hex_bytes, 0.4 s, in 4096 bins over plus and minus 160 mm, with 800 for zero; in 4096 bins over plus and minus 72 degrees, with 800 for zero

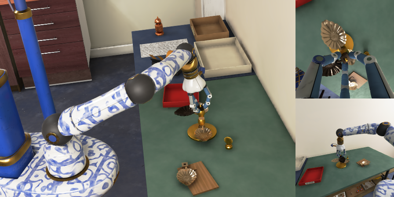R 103 1027 1534, 17 98 0, 51 -9 -86, 24, tips 0 -19 148, 17 10 147, -17 11 147. Base. Camera 1159, -6 53 84, 99 10 0

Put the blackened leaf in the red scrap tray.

8108108048038007F3F458008B07B873A7857978C27887A0800800800
